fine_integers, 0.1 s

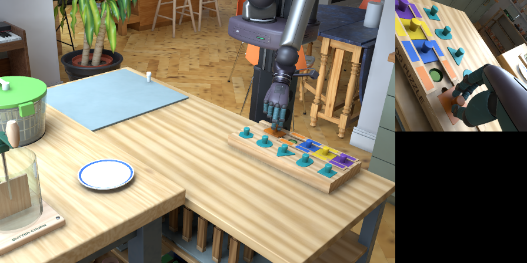R 382 364 63, 11 0 -99, 85 52 9, 12, tips 15 34 124, 25 59 126, 5 62 125, -10 43 56, -22 42 51. Base. Camera 1577 1158 751, -64 -62 -46, -71 70 4
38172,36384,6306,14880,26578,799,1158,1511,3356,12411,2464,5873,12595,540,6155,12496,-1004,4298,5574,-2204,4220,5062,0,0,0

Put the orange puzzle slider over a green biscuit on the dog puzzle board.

38514,36607,5916,15285,27285,260,0,1623,4048,12213,2359,5391,12441,544,5704,12305,-1016,4324,5568,-2137,4134,5101,3,-17,1
